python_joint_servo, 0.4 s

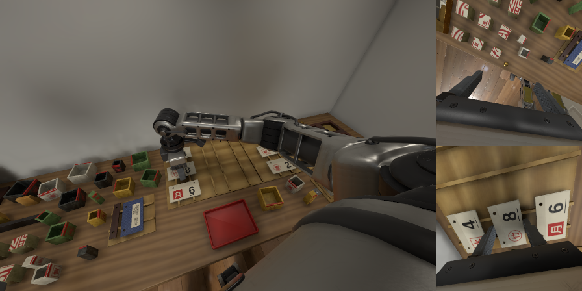R joints 59 24 -70 86 -119 93 -22, 470 -101 24, 0 0 -100, -98 22 0, 59. L joints 89 85 -89 134 90 -90 49, 300 312 154, 0 0 -100, 0 -100 0, 110. Torso joints 411. Base. Head -31 45. Camera 110 -42 486, 60 -36 -71, -52 -86 0
right.servo_j([1.025, 0.426, -1.220, 1.499, -2.075, 1.629, -0.384])
right.gripper.move(0.059)
left.servo_j([1.553, 1.483, -1.561, 2.341, 1.564, -1.566, 0.859])
left.gripper.move(0.110)
torso.move(0.411)
base.move(0.000, 0.000, 0.000)
head.move(-0.542, 0.787)

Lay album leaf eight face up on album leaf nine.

right.servo_j([1.043, 0.431, -1.210, 1.518, -2.058, 1.654, -0.375])
right.gripper.move(0.054)
